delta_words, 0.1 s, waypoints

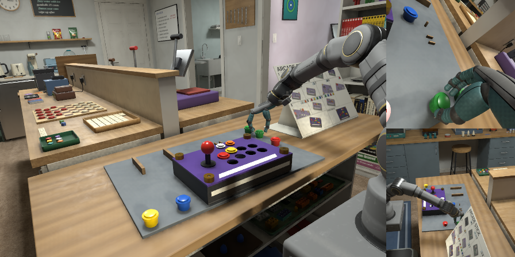R 234 314 895, 0 100 0, -91 0 41, 34, tips 13 16 105, 20 63 106, 6 63 106. Base. Camera 358, -2 31 95, 100 6 0

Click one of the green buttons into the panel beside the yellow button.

R down 9 away 1 cw 1 close 6t500504500i500496500m500496500 B501500500
